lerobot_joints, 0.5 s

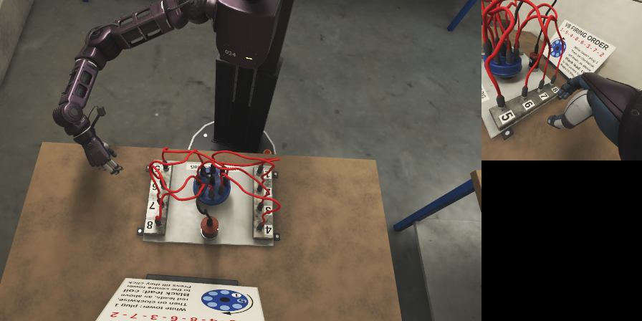R joints 52 58 -53 72 112 -63 -37, 525 -280 1016, -16 32 -94, 77 64 9, 43, tips 12 11 105, 20 67 105, 5 68 105, -8 34 55, -18 33 50. Torso joints 779. Base. Camera 918 151 2069, -44 -5 -90, -27 96 8
{"j1.pos": 52.0, "j2.pos": 58.3, "j3.pos": -52.9, "j4.pos": 72.1, "j5.pos": 111.8, "j6.pos": -63.3, "j7.pos": -37.0, "grip.pos": 54, "thumb_x.pos": 12.5, "thumb_y.pos": 11.5, "thumb_z.pos": 104.7, "index_x.pos": 19.5, "index_y.pos": 67.2, "index_z.pos": 105.4, "middle_x.pos": 5.1, "middle_y.pos": 67.5, "middle_z.pos": 105.3, "ring_x.pos": -8.3, "ring_y.pos": 34.3, "ring_z.pos": 55.3, "little_x.pos": -17.9, "little_y.pos": 32.9, "little_z.pos": 49.9, "t1.pos": 779.3, "forward.pos": 0.0, "left.pos": 0.0, "turn_left.pos": 0.0}

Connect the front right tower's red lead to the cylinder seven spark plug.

{"done": true}
